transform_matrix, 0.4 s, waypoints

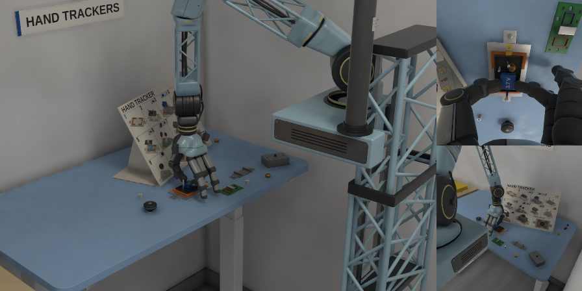R 548 160 881, -4 2 -100, -100 4 4, 22, tips 0 -26 158, 30 94 177, 0 19 160, -30 94 176. Base. Camera -758 1565 1791, 60 -71 -38, -77 -64 0
matrix: -0.037 -0.999 -0.036 0.548 -0.999 0.036 0.025 0.160 -0.023 0.037 -0.999 0.881; gripper: 0.022; thumb: 0.000 -0.026 0.158; index: 0.030 0.094 0.177; middle: 0.000 0.019 0.160; ring: -0.030 0.094 0.176
base: 0.000 0.000 0.000

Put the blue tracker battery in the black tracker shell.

matrix: -0.035 -0.999 -0.025 0.549 -0.999 0.034 0.027 0.159 -0.026 0.026 -0.999 0.877; gripper: 0.008; thumb: 0.000 -0.020 0.155; middle: 0.000 0.010 0.156
base: 0.000 0.000 -0.001
